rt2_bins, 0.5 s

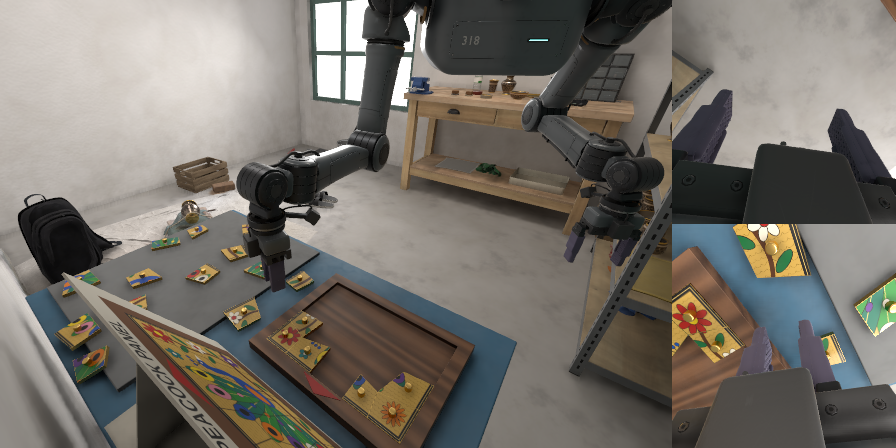R 412 -444 75, 0 0 -100, -78 -63 0, 29. L 199 275 52, 0 0 -100, 0 -100 0, 94. Base. Camera 901 -246 496, -86 -12 -49, -14 99 0

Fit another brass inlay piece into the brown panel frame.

0 70 52 128 129 128 188 177 128 128 128 128 128 128 0 128 128 128
